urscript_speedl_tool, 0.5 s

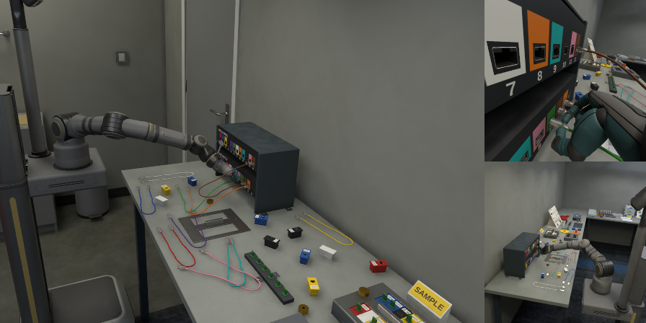R 15 623 1380, 56 79 26, 48 -5 -88, 2, tips 15 27 91, 15 47 92, 6 37 53. Base. Camera 706, 2 36 93, 100 -5 0

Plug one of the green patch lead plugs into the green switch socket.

speedl(in_tool([0.004, 0.002, 0.003, -0.05, -0.01, 0.06]), a=5)
rq_move(255)
set_thumb([0.002, 0.016, -0.011])
set_index([0.003, -0.013, -0.010])
set_middle([0.000, 0.000, 0.000])
set_base([0.000, 0.000, 0.000])
